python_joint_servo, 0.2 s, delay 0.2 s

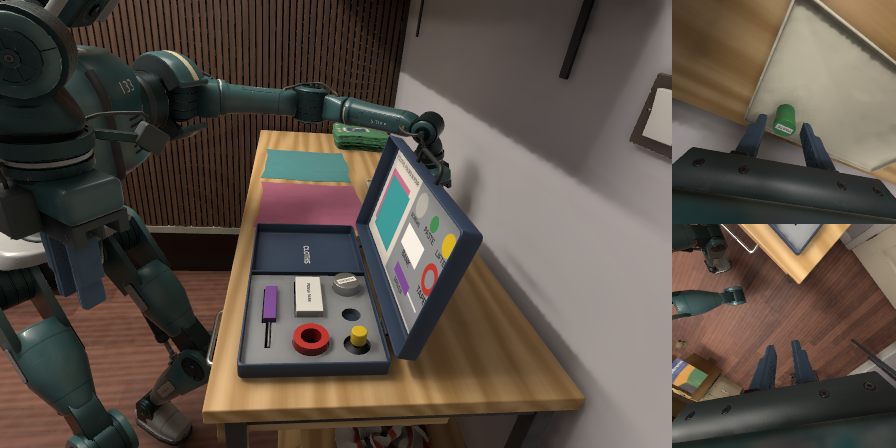R joints 110 51 -88 100 -74 105 -38, 442 -242 218, -1 -1 -100, 100 0 -1, 22. L joints 83 56 -82 56 -106 80 -128, 576 534 48, 17 20 -97, -77 64 -1, 47. Torso joints 296. Base. Camera 788 -405 474, -40 79 -47, 87 49 8
right.servo_j([1.926, 0.881, -1.544, 1.743, -1.288, 1.836, -0.672])
right.gripper.move(0.022)
left.servo_j([1.450, 0.972, -1.426, 0.979, -1.854, 1.397, -2.239])
left.gripper.move(0.047)
torso.move(0.296)
base.move(0.000, 0.000, 0.000)

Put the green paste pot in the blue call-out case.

left.servo_j([1.428, 0.958, -1.428, 0.949, -1.853, 1.367, -2.250])
